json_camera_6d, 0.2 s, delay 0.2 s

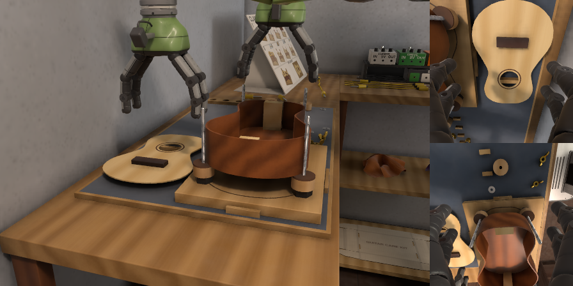R 126 -142 755, 0 94 33, 94 11 -32, 126, tips 18 -71 147, 18 71 147, -18 71 146, -18 -71 147. L -89 -66 661, 1 94 34, -96 -9 28, 113, tips 18 65 147, 18 -64 147, -18 -64 147, -18 64 147. Base. Camera 293, 0 -94 -34
{"right": {"position": [0.126, -0.142, 0.755], "rotation": [0.338, -0.313, 0.888, 0.941, 0.111, -0.319], "gripper": 0.126, "thumb": [0.018, -0.071, 0.147], "index": [0.018, 0.071, 0.147], "middle": [-0.018, 0.071, 0.146], "ring": [-0.018, -0.071, 0.147]}, "left": {"position": [-0.089, -0.066, 0.661], "rotation": [-0.294, 0.325, -0.899, -0.956, -0.087, 0.281], "gripper": 0.113, "thumb": [0.018, 0.065, 0.147], "index": [0.018, -0.064, 0.147], "middle": [-0.018, -0.064, 0.147], "ring": [-0.018, 0.064, 0.147]}, "base": [0.000, 0.000, 0.000]}

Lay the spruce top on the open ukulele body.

{"right": {"position": [0.154, -0.148, 0.857], "rotation": [0.377, -0.316, 0.871, 0.926, 0.126, -0.355], "gripper": 0.126, "thumb": [0.018, -0.071, 0.147], "index": [0.018, 0.071, 0.147], "middle": [-0.018, 0.071, 0.146], "ring": [-0.018, -0.072, 0.147]}, "left": {"position": [-0.096, -0.024, 0.725], "rotation": [-0.295, 0.329, -0.897, -0.956, -0.096, 0.278], "gripper": 0.114, "thumb": [0.018, 0.065, 0.147], "index": [0.018, -0.065, 0.147], "middle": [-0.018, -0.065, 0.147], "ring": [-0.018, 0.065, 0.147]}, "base": [0.000, 0.000, 0.000]}
